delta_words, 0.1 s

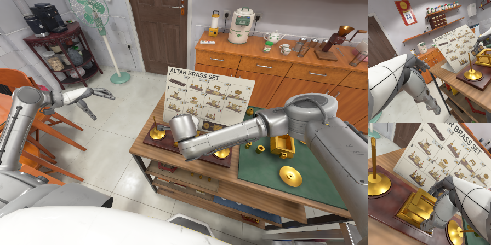R 18 568 388, 2 100 1, 31 -2 95, 82, tips 11 2 134, 26 100 135, 7 100 136, -11 46 62. L -372 474 473, 44 89 12, -55 38 -75, 104, tips 9 10 133, 25 -112 135, 6 -113 135, -11 -113 131. Base. Camera 651, 0 78 63, 100 0 0

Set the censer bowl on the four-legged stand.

R right 0 open 2t500499500i500502500m500501500r500499506 L right 0
